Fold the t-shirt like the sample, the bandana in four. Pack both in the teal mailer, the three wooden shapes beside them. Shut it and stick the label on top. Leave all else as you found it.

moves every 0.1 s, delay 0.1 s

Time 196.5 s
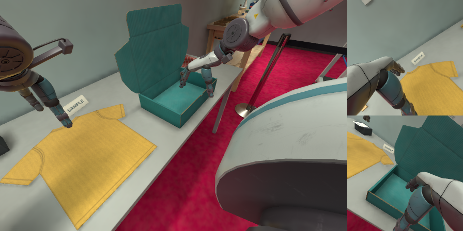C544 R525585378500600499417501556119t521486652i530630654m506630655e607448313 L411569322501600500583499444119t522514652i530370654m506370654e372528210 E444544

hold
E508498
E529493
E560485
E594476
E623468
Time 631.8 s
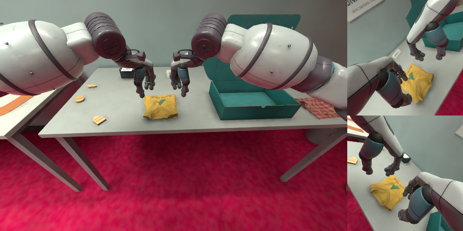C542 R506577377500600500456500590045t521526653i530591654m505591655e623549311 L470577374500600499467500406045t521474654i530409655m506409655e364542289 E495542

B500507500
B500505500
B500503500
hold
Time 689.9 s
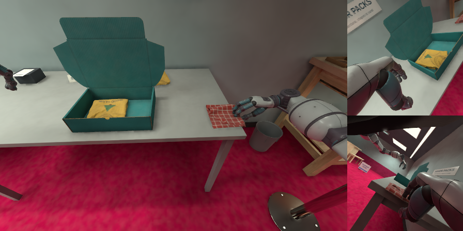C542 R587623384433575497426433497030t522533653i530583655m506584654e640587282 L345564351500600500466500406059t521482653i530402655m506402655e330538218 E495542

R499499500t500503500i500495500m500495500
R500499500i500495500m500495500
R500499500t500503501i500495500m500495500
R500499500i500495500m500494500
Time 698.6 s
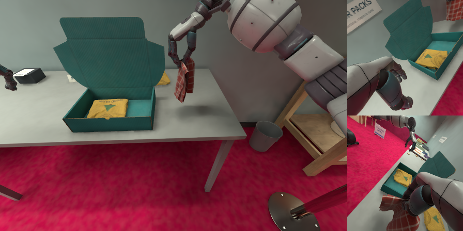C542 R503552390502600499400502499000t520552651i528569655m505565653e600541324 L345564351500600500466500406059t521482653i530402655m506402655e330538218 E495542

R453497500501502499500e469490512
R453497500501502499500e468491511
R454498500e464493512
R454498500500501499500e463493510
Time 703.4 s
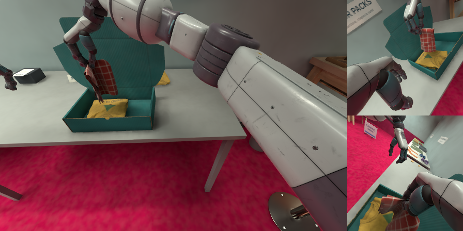C542 R412555388500600500400500503000t520552651i528569655m505565653e529527330 L345564350500600500466500406059t521482653i530402655m506402655e330538218 E495542

R503500500 B500503500
R503500500 B500504500
R504500501 B500504500
R505500501 B500505500
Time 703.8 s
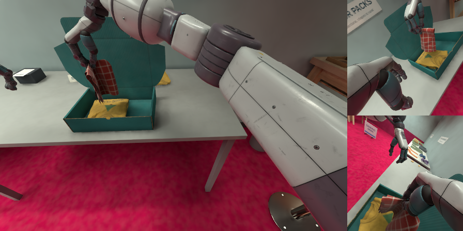C542 R413555388500600500400500503000t520552651i528569655m505565653e530527330 L345563350500600500466500406059t521482653i530402655m506402655e329538218 E495542

R507500500 B500506500
R508500500 B501507500
R507500500 B501508500
R508500501 B500509500
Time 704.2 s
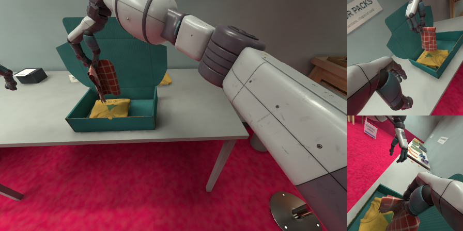C542 R416555388500600500400500503000t520552651i528569655m505565653e533528331 L345563350500600500466500406059t521482653i530402655m506402655e330538218 E495542

R509500501 B500510500
R511500500 B500510500
R511500500 B501511500
R512501501 B500512500
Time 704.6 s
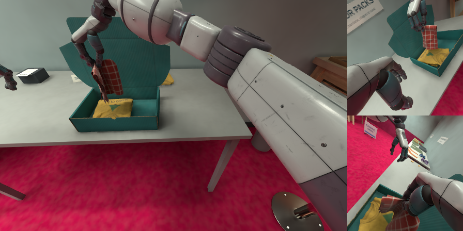C542 R420555388500600500400500503000t520552651i528569655m505565653e537529332 L345564350500600500466500406059t521482653i530402655m506402655e329538218 E495542

R512500502e513499501 B500513500
R513500501e514500501 B500513500
R514499500e515500501 B501514500
R515500500 B501514500
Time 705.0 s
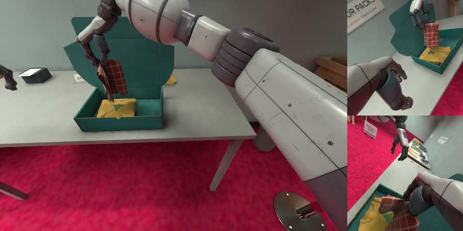C542 R425555389500600500400500503000t520552651i528569655m505565653e543529333 L345564351500600500466500406059t521482653i530402655m506402655e329538218 E495542

R515501501 B501515500
R515500502 B500515500
R515500501 B500516500
R516500500 B500516500
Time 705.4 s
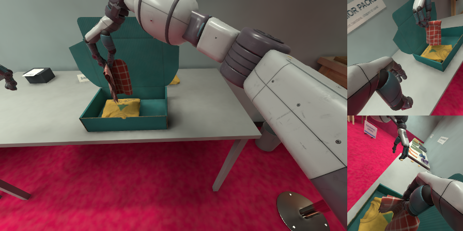C542 R432555389500600500400500503000t520552651i528569655m505565653e549530333 L345564350500600500466500406059t521482653i530402655m506402655e329538218 E495542

R517499500 B501517500
R518500501 B501517500
R518500502e516499500 B501518500
R517500501e517498499 B501518500
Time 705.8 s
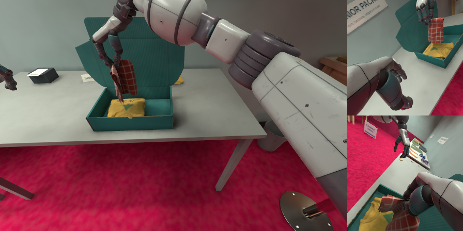C542 R439555389500600500400500503000t520552651i528569655m505565653e555531333 L345564350500600500466500406059t521482653i530402655m506402655e329538218 E495542

R518499500 B501518500
R518500501 B500518500
R519500502 B500518500
R518500501 B500518500
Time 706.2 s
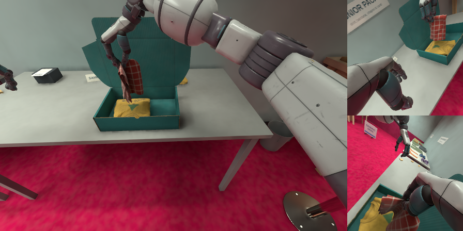C542 R446555390500600500400500503000t520552651i528569655m505565653e562532333 L345564351500600500466500406059t521482653i530402655m506402655e329538218 E495542

R518500501 B501518500
R518500501 B501519500
R518500501 B501519500
R518501501 B500518500
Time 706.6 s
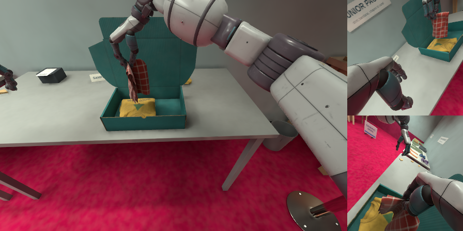C542 R454555390500600500400500503000t520552651i528569655m505565653e568533332 L345564351500600500466500406059t521482653i530402655m506402655e329538218 E495542

R518500500e515499498 B500517500
R519499501 B501517500
R518499501 B501518500
R517501501 B501518500
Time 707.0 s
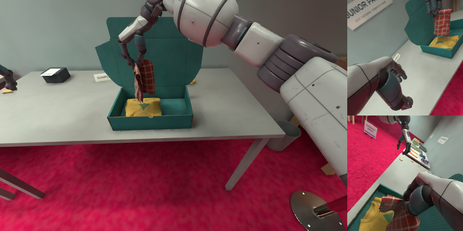C542 R461555391500600500400500503000t520552651i528569655m505565653e575534331 L345564351500600500466500406059t521482653i530402655m506402655e328538218 E495542

R516501501 B500517500
R516499501 B500516500
R517499501 B500516500
R516499501 B501516500
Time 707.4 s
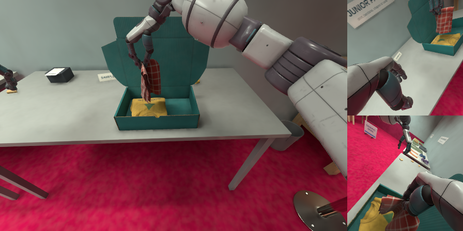C542 R468555391500600500400500503000t520552651i528569655m505565653e580535330 L345564351500600500466500406059t521482653i530402655m506402655e329538218 E495542

R514501501e512498497 B501515500
R514501501 B501514500
R514500501 B500514500
R514499500 B500513500
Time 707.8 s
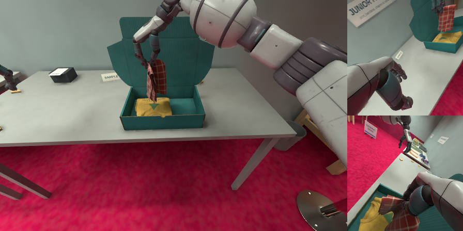C542 R474555391500600500400500503000t520552651i528569655m505565653e585535329 L345564350500600500466500406059t521482653i530402655m506402655e329538218 E495542

R513499500 B500513500
R512500500 B501512500
R511501501 B501511500
R510501501 B501510500
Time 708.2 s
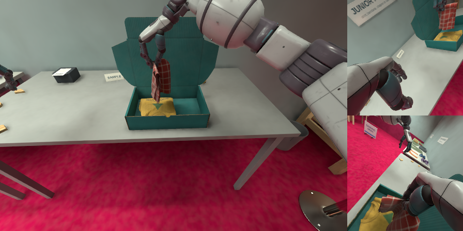C542 R479555391500600500400500503000t520552651i528569655m505565653e589536328 L345564351500600500466500406059t521482653i530402655m506402655e329538218 E495542

R510500501 B500510500
R509499500 B500509500
R508499500 B500508500
R507500500 B500507500
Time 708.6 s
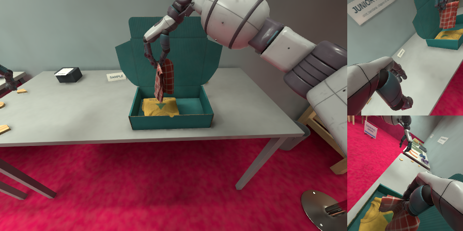C542 R483555392500600500400500503000t520552651i528569655m505565653e592536327 L345564351500600500466500406059t521482653i530402655m506402655e329538218 E495542

R507501501 B500506500
R506501501 B500505500
R505500500 B500505500
R504500500 B500504500
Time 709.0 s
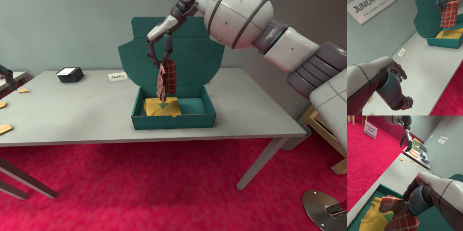C542 R486555392500600500400500503000t520552651i528569655m505565653e593537327 L345564351500600500466500406059t521482653i530402655m506402655e329538218 E495542

B500503500
R501500500
hold
hold
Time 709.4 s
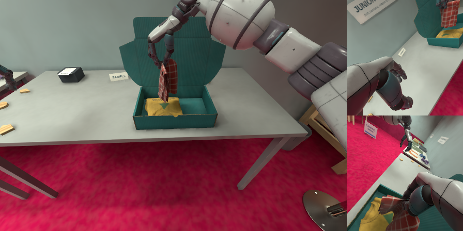C542 R487555392500600500400500503000t520552651i528569655m505565653e594537326 L345564351500600500466500406059t521482653i530402655m506402655e330538218 E495542

hold
hold
hold
hold
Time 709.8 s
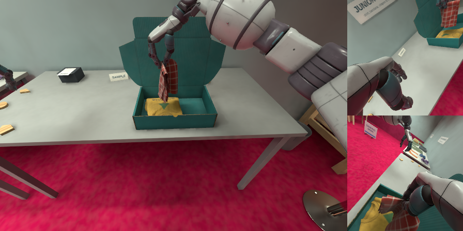C542 R487555392500600500400500503000t520552651i528569655m505565653e594537326 L345564351500600500466500406059t521482653i530402655m506402655e330538218 E495542

hold
hold
hold
hold
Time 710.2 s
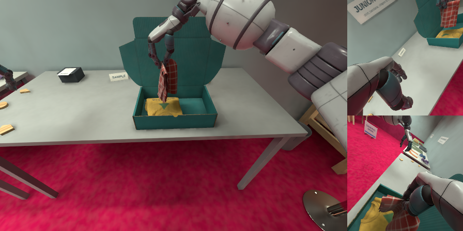C542 R487555392500600500400500503000t520552651i528569655m505565653e594537326 L345564351500600500466500406059t521482653i530402655m506402655e330538218 E495542

hold
R504502500500500498500
R509504501500499497500
R513507501500499495500
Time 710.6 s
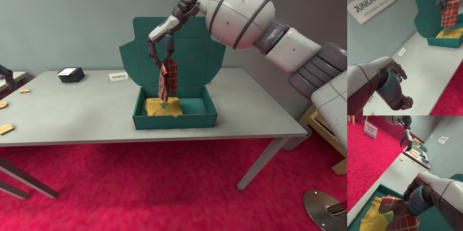C542 R487555392501600500400501503000t520552651i528569655m505565653e594536326 L345564351500600500466500406059t521482653i530402655m506402655e330538218 E495542

R515509501500499493500
R516511501500499492500
R516512501500499492500
R514514501500498491500
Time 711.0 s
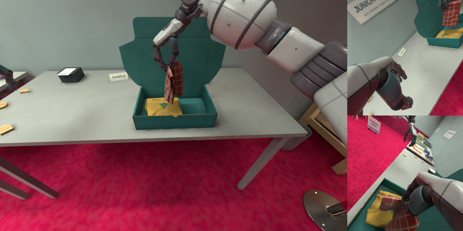C542 R495560392511599500401511501000t520552651i528569655m505565653e596536326 L345564351500600500466500406059t521482653i530402655m506402655e330538218 E495542

R512516501500498490500
R509517501500499489500e494495502
R506518501500500489500e492494503
R504519501500500489500e491495503
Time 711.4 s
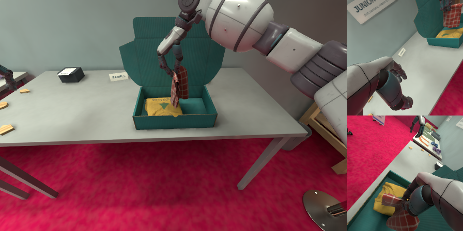C542 R500567393525597500403525499000t520552651i528569655m505565653e594534326 L345564351500600500466500406059t521482653i530402655m506402655e330538218 E495542

R502521500500500489500e490497503
R498520500500500489500
R492519500500500489500
R486518499500500490500
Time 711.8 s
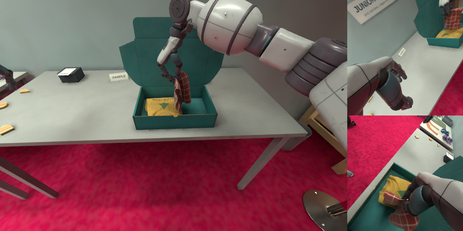C542 R501575393540592500408540499000t520552651i528569655m505566653e588534328 L345564351500600500466500406059t521482653i530402655m506402655e330538218 E495542

R484516499501500491500
R483515499501500493500
R483514498500500496500
R484514498500500497500
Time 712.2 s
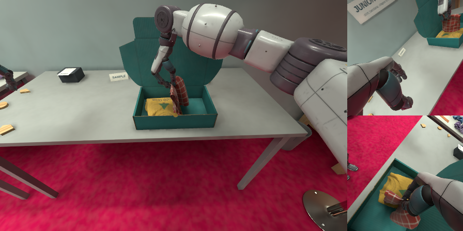C542 R496581393549587500413549499000t520552651i528569655m505566653e581534330 L345564351500600500466500406059t521482653i530402655m506402655e330538218 E495542

R484513499
R483513499501500499500
R483513499501500499500e487502502
R484514499500500500500e488503502
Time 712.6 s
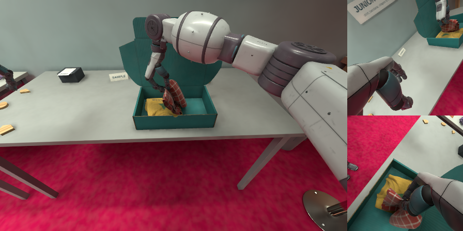C542 R488587392552585500415552500000t520552651i528569655m505566653e572536332 L345564351500600500466500406059t521482653i530402655m506402655e330538218 E495542

R485513499500499502500
R486514499500499503500
R486514499501500504500
R486515499500500505500
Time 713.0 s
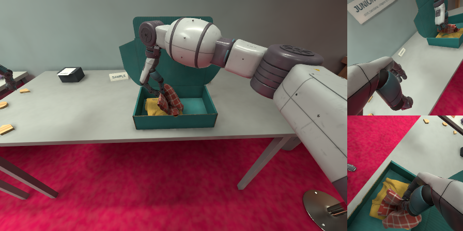C542 R482592391550586501414550499000t520552651i528569655m505566653e569539332 L345564350500600500466500406059t521482653i530402655m506402655e330538218 E495542

R486515498500500506500
R487515499500500508500
R488515499500500509500
R492512499500500509500
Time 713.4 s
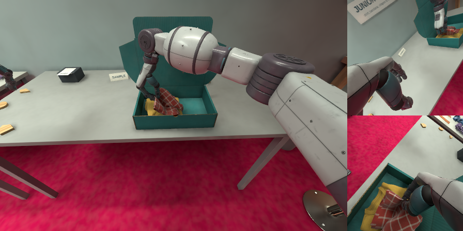C542 R476599391542591500409542499000t520552651i528569655m505566653e570545332 L345564350500600500466500406059t521482653i530402655m506402655e330538218 E495542

R495508499500500507500
R498504500500500504500
hold
hold
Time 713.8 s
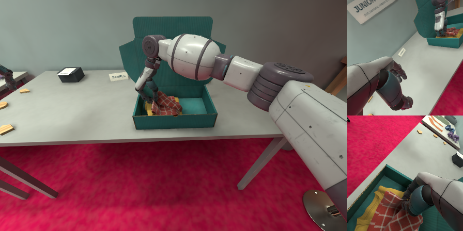C542 R473602391535594500406535499000t520552651i528569655m505566653e571548331 L345563350500600500466500406059t521482653i530402655m506402655e330538218 E495542

hold
hold
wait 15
R499503499
R497506498
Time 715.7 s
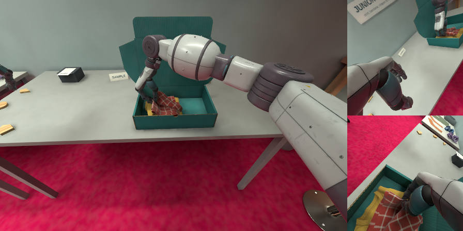C542 R473602391534594500406534499000t520552651i528569655m505566653e572549331 L345564350500600500466500406059t521482653i530402655m506402655e330538218 E495542

R497508497e501501499
R497507497
R499504498
hold
